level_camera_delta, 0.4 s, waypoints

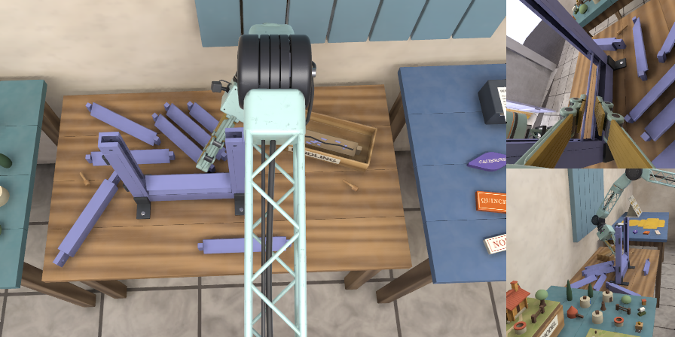R -137 1274 532, -50 62 -61, -1 69 72, 21. Camera 1428, 0 93 37, 100 0 0

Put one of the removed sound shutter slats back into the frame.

R380533590532531495516
